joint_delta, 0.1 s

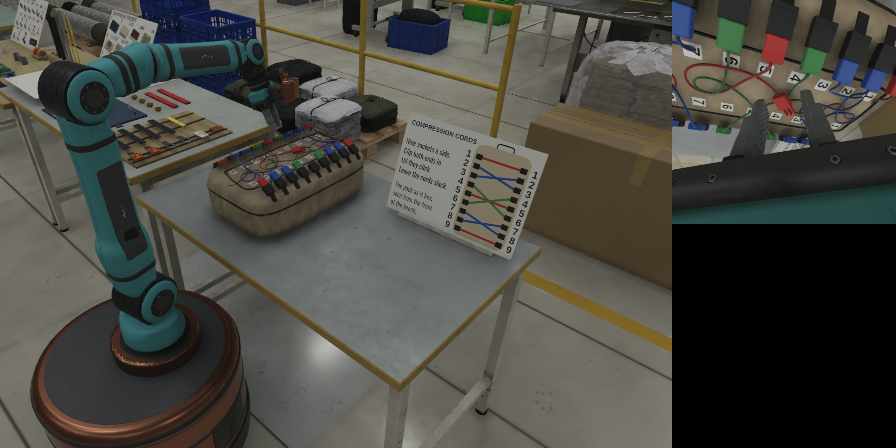R joints -34 -7 108 -20 76 73, 545 236 232, 25 -24 -94, 58 81 -5, 34. Camera 107 -1217 884, 34 76 -56, 91 -41 0

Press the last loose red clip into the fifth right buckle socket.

R614486516666406197500
